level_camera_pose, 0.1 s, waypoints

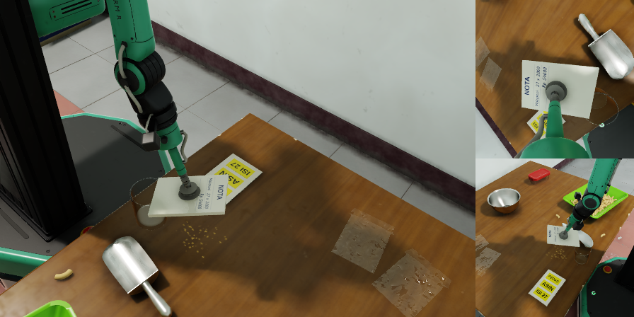R -41 667 559, 33 92 -21, -94 31 -14, 0. Camera 803, 5 70 71, 100 -7 0
R490667390533592479406531486000

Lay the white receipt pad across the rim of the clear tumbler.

R470671400519597486402517490000
